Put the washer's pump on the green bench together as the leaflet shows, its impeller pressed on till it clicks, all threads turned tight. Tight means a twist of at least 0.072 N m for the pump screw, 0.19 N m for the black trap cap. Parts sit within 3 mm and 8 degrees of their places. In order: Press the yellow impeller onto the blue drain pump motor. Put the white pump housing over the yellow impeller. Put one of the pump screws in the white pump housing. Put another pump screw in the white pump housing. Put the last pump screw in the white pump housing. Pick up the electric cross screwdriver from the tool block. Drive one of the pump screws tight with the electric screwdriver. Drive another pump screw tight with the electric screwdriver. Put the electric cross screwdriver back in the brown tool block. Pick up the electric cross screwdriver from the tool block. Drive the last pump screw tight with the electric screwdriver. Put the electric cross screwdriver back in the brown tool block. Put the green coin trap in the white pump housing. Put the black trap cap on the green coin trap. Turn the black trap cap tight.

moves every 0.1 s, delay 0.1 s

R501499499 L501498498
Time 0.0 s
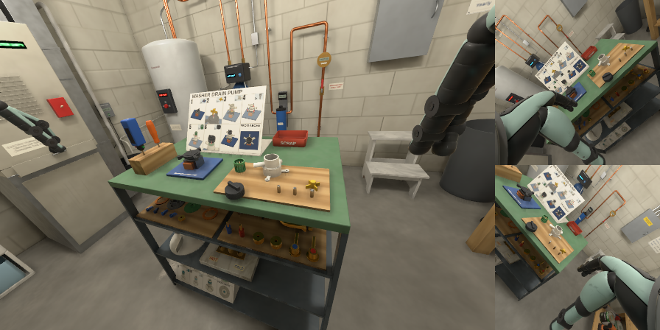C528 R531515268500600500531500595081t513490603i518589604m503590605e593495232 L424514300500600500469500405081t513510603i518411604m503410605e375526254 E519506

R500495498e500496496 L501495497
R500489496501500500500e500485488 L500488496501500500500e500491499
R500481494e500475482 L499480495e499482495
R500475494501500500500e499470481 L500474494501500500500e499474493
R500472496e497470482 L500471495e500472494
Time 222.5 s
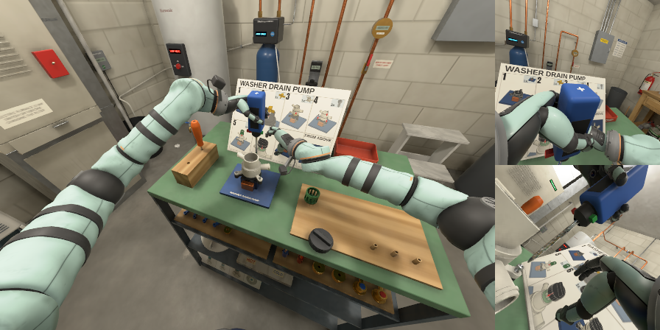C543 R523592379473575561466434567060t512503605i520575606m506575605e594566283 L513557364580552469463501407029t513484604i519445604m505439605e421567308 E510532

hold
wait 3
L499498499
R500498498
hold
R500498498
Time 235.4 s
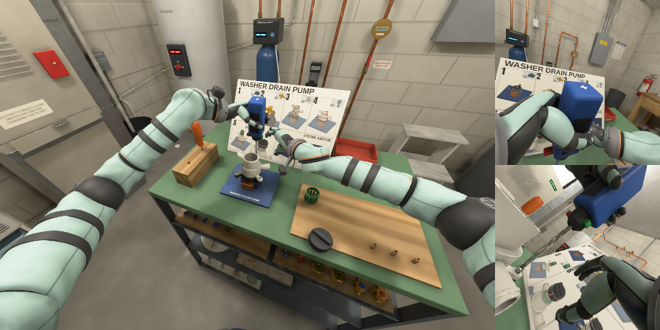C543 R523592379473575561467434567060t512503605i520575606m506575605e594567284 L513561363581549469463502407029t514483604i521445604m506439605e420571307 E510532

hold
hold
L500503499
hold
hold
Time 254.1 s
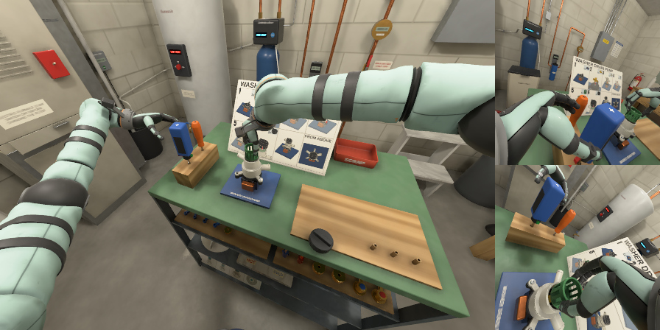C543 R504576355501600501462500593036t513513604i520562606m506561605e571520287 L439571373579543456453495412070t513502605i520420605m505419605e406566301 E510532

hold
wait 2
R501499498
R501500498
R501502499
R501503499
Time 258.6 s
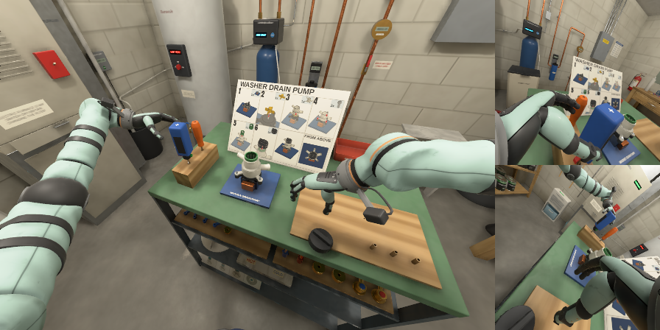C543 R541593309500600501415499553066t513499605i520578605m505579605e621530259 L438571373579543456453495412070t513502605i520420605m505419605e406566301 E510532

R521532474499487500500
R516527480499491500500
R510520487499494500500
R504510494
R501503498
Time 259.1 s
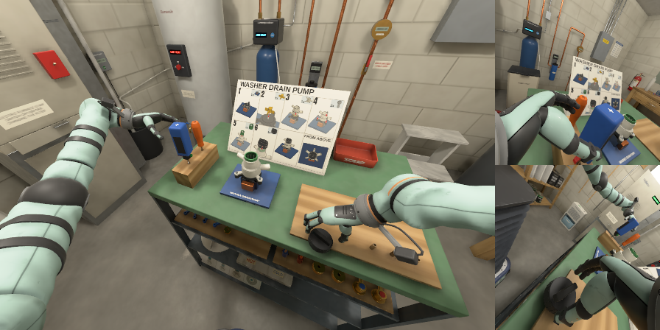C543 R548606300499600500408499539066t513499605i520578605m505579605e626537252 L438571373579543456453495412070t513502605i520420605m505419605e406566301 E510532

Re498497503
hold
hold
R499507498
R497515498
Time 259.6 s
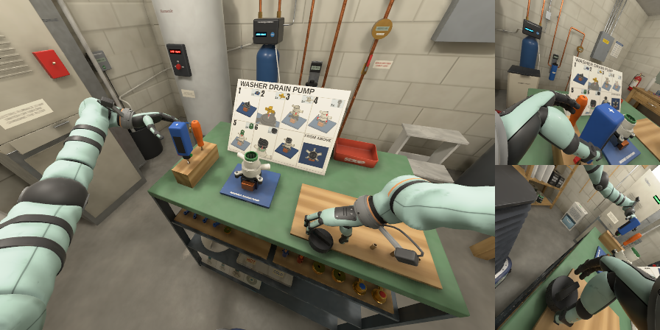C543 R548607300500600500408500539066t513499605i520578605m505579605e626537253 L438571373579543456453495412070t513502605i520420605m505419605e406566301 E510532

R498514499
R500509499
R500504498
hold
R500499499
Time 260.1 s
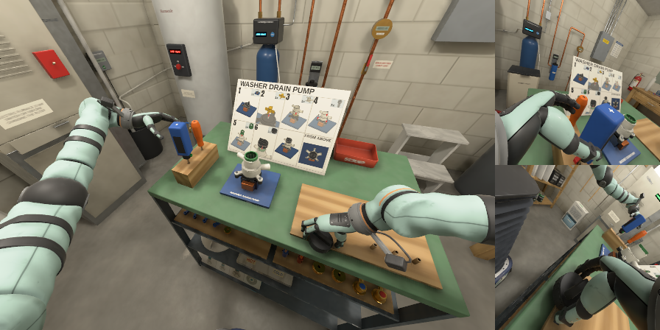C543 R548612300500600500408500539066t513499605i520578605m505579605e626540255 L438571373579543456453495412070t513502605i520420605m505419605e406566301 E510532

Rt500502500i500497500m500497500
Rt500504500i500495500m500495500
Rm500495500
Rt500504500i500495500m500495500
Rt500504500i500495500m500495500
Rt500504500i500495500m500495500
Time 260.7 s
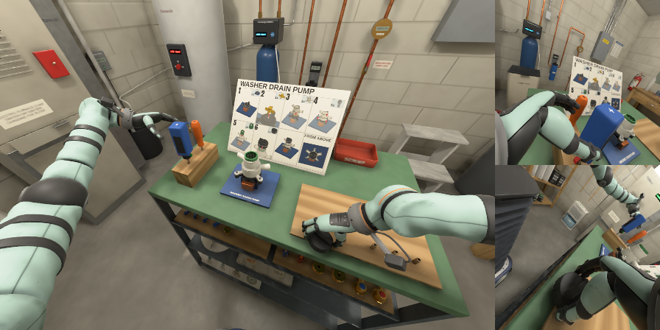C543 R548612300500600500408500539056t513504605i520572605m505573605e626540255 L438571373579543456453495412070t513502605i520420605m505419605e406566301 E510532

Rt500499500i499500500m500495500
Rt500503500i499499500m500499500
Rt500510500i499496500m500497499
Rt501518499i500492500m500494499
Rt501518499m500493499
R500495498i499490499m500491498
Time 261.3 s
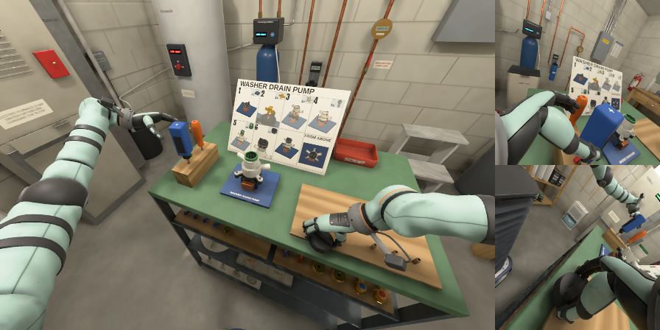C543 R548612300500600500408500539052t513506605i520570606m505570605e626540255 L438571373579543456453495412070t513502605i520420605m505419605e406566301 E510532

R500491498
R500487499
R500485499t501517498m500492499
R500490499
hold
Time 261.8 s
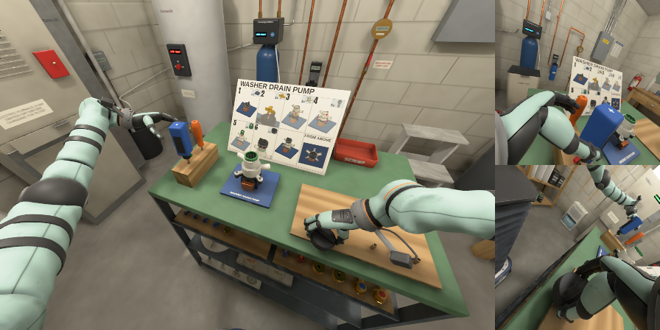C543 R548607300500600500408500539051t513506605i520569605m505570605e626537253 L438571373579543456453495412070t513502605i520420605m505419605e406566301 E510532

hold
R500498499
hold
R497493502500499499500
R490483507500498499500
R481474513500496500500
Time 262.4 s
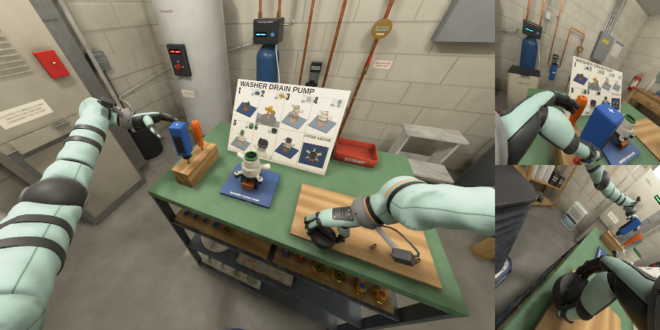C543 R547605301500600500408500538051t513506604i520569605m505569605e624536255 L438571373579543456453495412070t513502605i520420605m505419605e406566301 E510532

R473467519500495501500
R468464523500494501500
R467464525500493500500
R466466525501493500500
R466468526501494501500e466491529
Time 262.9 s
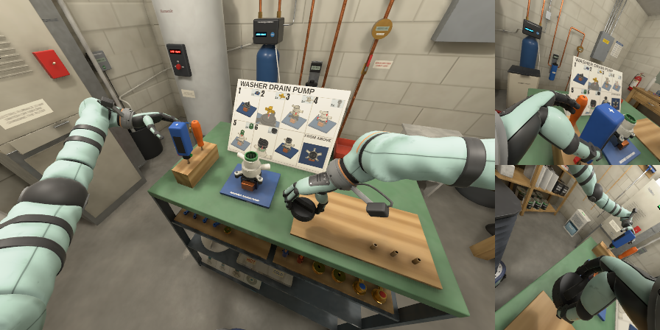C543 R531587313500600499404501527051t513506604i520569605m505569605e611530271 L438571373579543456453495412070t513502605i520420605m505419605e406566301 E510532

R466472529500494501500
R465478533500494501500
R465485536501494501500
R466492539501494501500
R471497543501494500500
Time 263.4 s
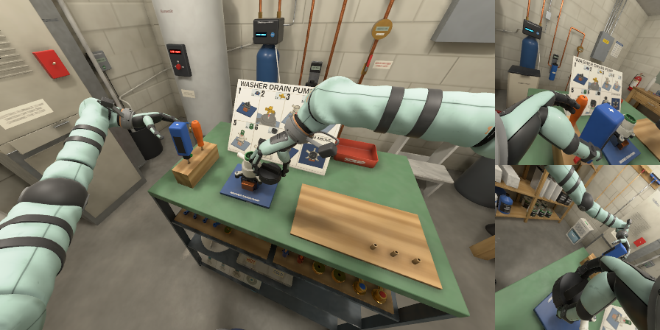C543 R511575332499600498401500515051t513506604i520569605m505569605e588531286 L438571373579543456453495412070t513502605i520420605m505419605e406566301 E510532

R477498546502494500500e441523521
R486502540502495501500e446526515
R498508528501497500500e459523508
R505509516501499500500e475515503
Re490507501
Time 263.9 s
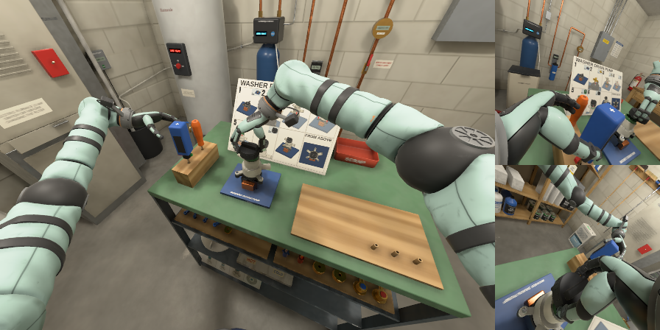C543 R502576352499600498400499505051t513506604i520569605m505569605e564541293 L439571372579543456453495412070t513502605i520420605m505419605e406566300 E510532

hold
hold
hold
R503504499501500500500
R504509499
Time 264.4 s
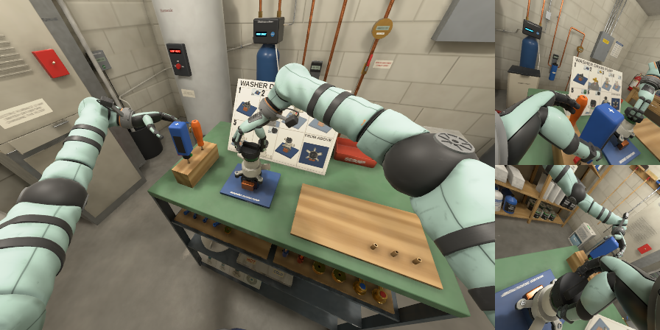C543 R503578354499600499400499505051t513506604i520569605m505569605e565542293 L438571373579543456453495412070t513502605i520420605m505419605e406566301 E510532

R503510499501500500500e498512501
R502507498e496512501
R501504498e496507500
hold
hold
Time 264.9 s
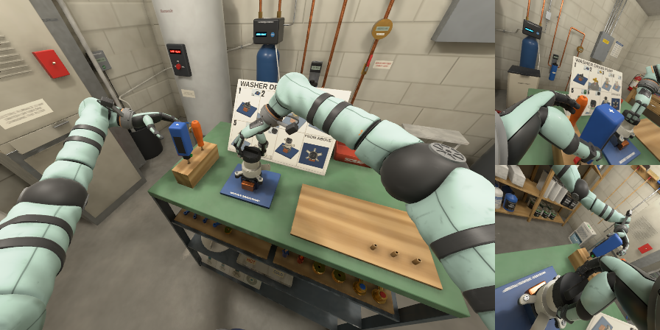C543 R504582354499600500400499505051t513505604i520569605m505569605e565546294 L438571373579543456453495412070t513502605i520420605m505419605e406566301 E510532

hold
hold
Rt500516499i500493499m500494499e494508500
Rt500515499e492515501
R501501498t500514500e491516500
Rt500513500i499494500e490516500
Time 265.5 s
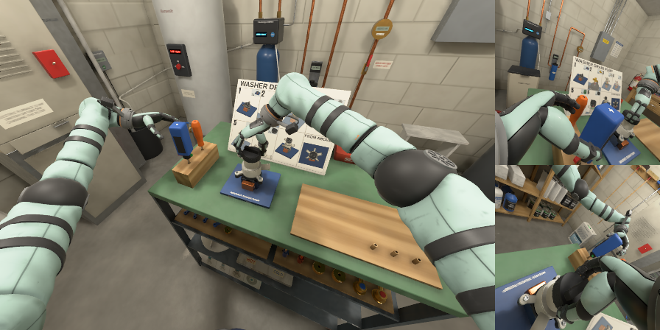C543 R504582354498600500400498505052t513505604i520569605m505569605e564551294 L438571373579543456453495412070t513502605i520420605m505419605e406566301 E510532

R501501497500502499500m500495500e494515500
R501501497500510499500e506513499
R502501497500517500500t501513500
R503499498500519500500t501512499i500493499m500495499
R503499499500519500500i500493500
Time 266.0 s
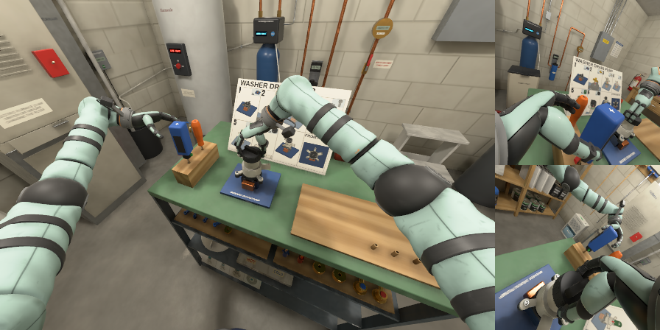C543 R504582354499600500404499526051t512506605i520570605m505569605e569556293 L438571373579543456453495412070t513502605i520420605m505419605e406566301 E510532

R501499501500519500500
R500499501499519500500
R499499500500519500500
R499499499500519500500
R500499497500519500500
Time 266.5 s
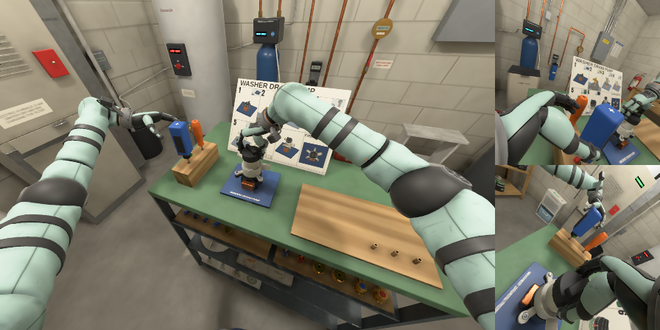C543 R504582355499600500420499560051t512505604i521570605m506569605e574556292 L438571373579543456453495412070t513502605i520420605m505419605e406566301 E510532

R501498497500519500500
R502498497500519500500t503513500
R501498498500522500500
R501498498499533500500
R501498498499543500500
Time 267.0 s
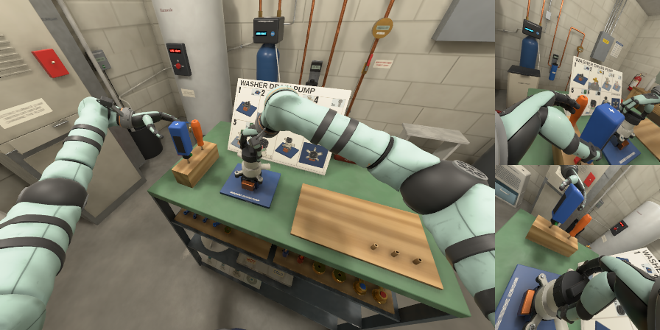C543 R504583354499600499455500589051t513505605i521570606m505569605e575551292 L438571372579543456453495412070t513502605i520420605m505419605e406566301 E510532

R501497498500546500500
R501497498500547500500
R501498499500547500500
R500498499499547499500
R500498498499547499500
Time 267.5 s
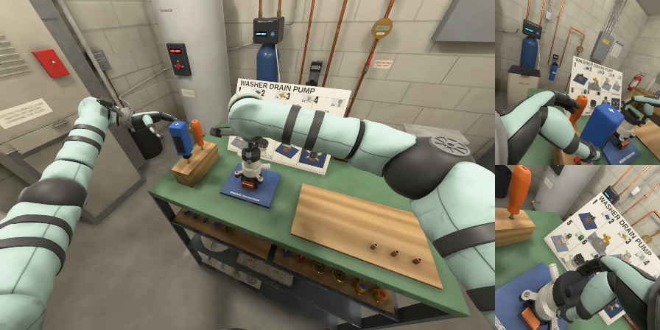C543 R504583355498600499542501591051t513505605i521570606m505569605e559541293 L438571373579543456453495412070t513502605i520420605m505419605e406566301 E510532

R500498498500547499500
R501498498500546499500
R501498497499535499500
R500498496500517500500
hold
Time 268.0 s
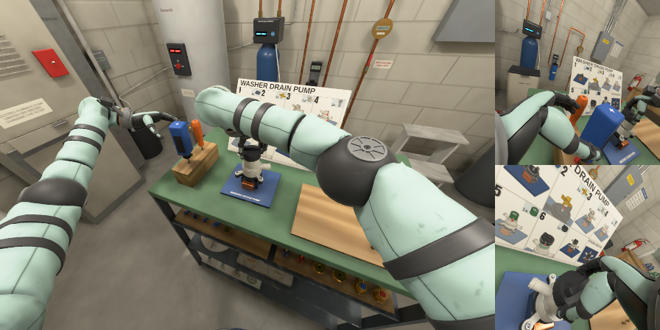C543 R505582355499600500590501543051t513506605i521570606m505569605e535539289 L439571373579543456453495412070t513502605i520420605m505419605e406566301 E510532

R501498496i498492499
hold
hold
R501497497
R502496497
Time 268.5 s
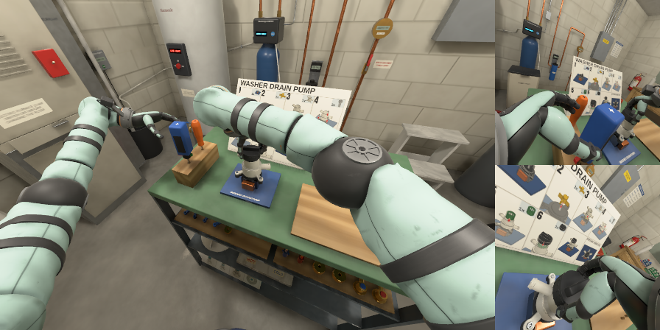C543 R504582355499600500590501543051t514505605i520570605m505569605e535539289 L439571373579543456453495412070t513502605i520420605m505419605e406566301 E510532

R502497494e499497500
R502498492500497500500t499512499e506495503
R503498494500480500500
R503499498500461500500
R503498499500453501500
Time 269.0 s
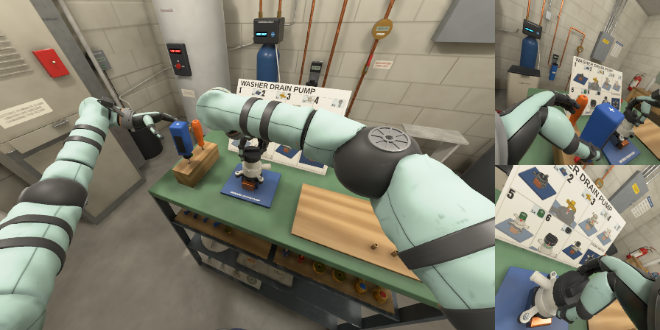C543 R505582353499600500573501569051t513505604i520570605m505569605e549537292 L439571373579543456453495412070t513502605i520420605m505419605e406566301 E510532

R502498499500452501500
R501497499500452500500
R500498499501452500500
R501498500501452501500
R502498500500452501500
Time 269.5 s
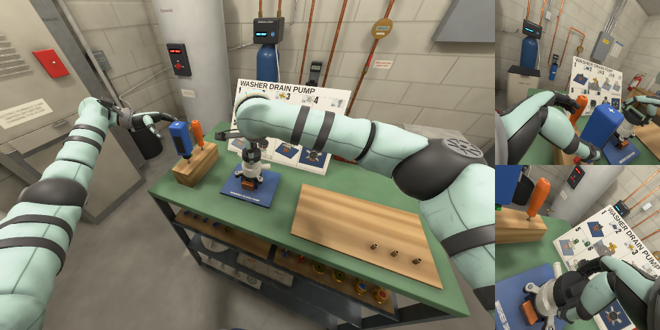C543 R504582353500600500489500599051t513505604i520570605m505569605e572546293 L438571373579543456453495412070t513502605i520420605m505419605e406566301 E510532

R502499500500452501500
R501498500501452501500
R500498500501452501500
R500499500500453501500
R500498500500453501500
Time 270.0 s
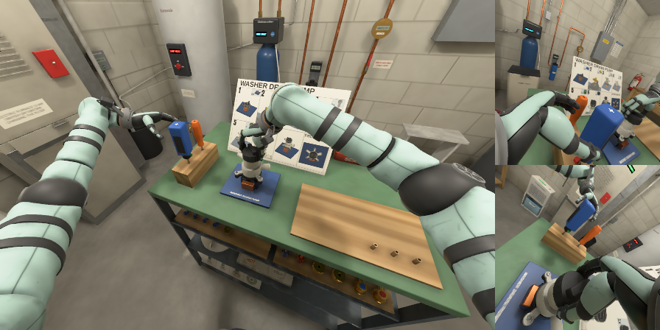C543 R504582354500600499415500552051t513505604i520570605m505569605e574555292 L438571373579543456453495412070t513502605i520420605m505419605e406566301 E510532

R500498499501455501500
R500499498501472501500
hold
hold
hold
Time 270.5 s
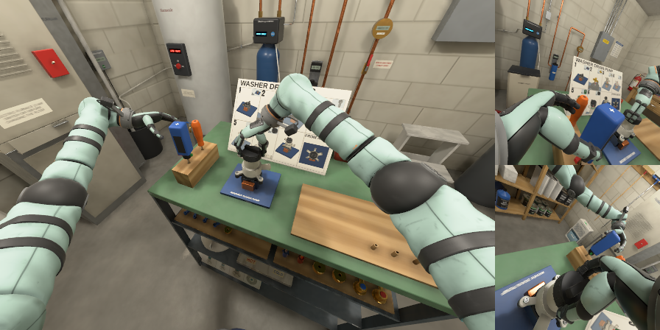C543 R504582354498600500401499511051t513505604i520570605m505569605e565554293 L439571373579543456453495412070t513502605i520420605m505419605e406566301 E510532

hold
R500499499
R500499500
R500500499
R500501498
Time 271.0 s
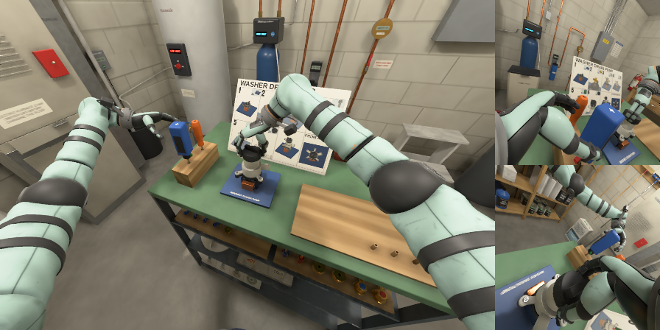C543 R504582354499600500401499512051t513505604i520570605m505569605e564554293 L438571373579543456453495412070t513502605i520420605m505419605e406566301 E510532

R501502498
R502502498
hold
hold
R501501498
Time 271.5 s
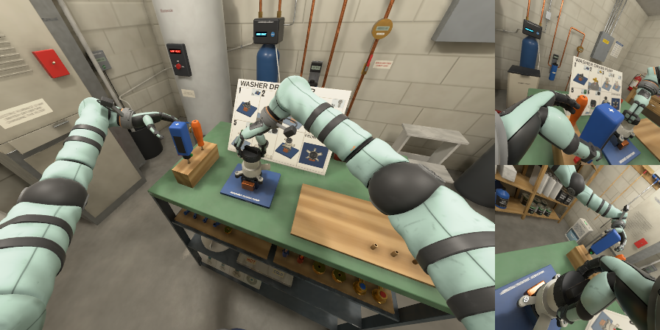C543 R504583355498600500401498512051t512505604i520570605m505569605e564555293 L438571373579543456453495412070t513502605i520420605m505419605e406566301 E510532

R501501497
hold
hold
hold
R501499498500509500500
R502499498500520500500
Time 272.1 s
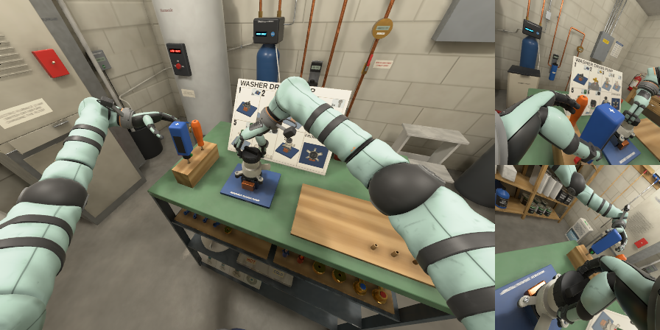C543 R503583354499600500401499514051t512505604i519570605m505569605e566556293 L439571373579543456453495412070t513502605i520420605m505419605e406566301 E510532

R502499498500529500500t503513500
R502500498499535499500
R503499498499542500500
R503499498499549500500
R502500498499552500500
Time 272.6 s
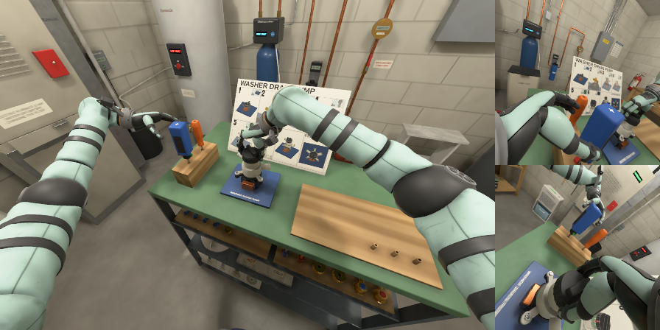C543 R504584354499600499430500572051t512506605i520570605m505570605e577553292 L438571373579543456453495412070t513502605i520420605m505419605e406566301 E510532

R502500497500552500500
R502499497500552500500
R502499498499552500500
R501499497499552499500
R501499497500552499500
